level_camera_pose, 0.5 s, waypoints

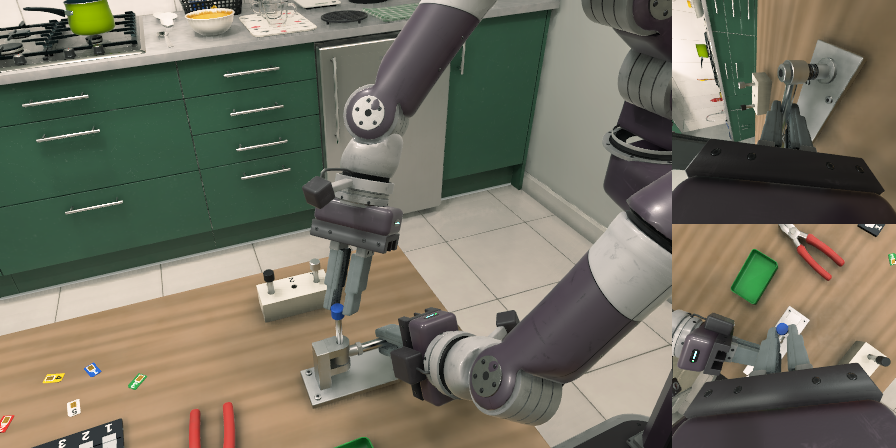R -14 429 478, -22 88 -42, -89 -1 45, 15. L 46 509 487, -44 50 75, 16 86 -48, 12. Camera 561, -3 55 83, 100 5 0
R497607369478588458411499545015 L511627372456550575516586452012

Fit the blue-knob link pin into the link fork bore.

R497613370478588458411499545000 L511627372456550575516586452000
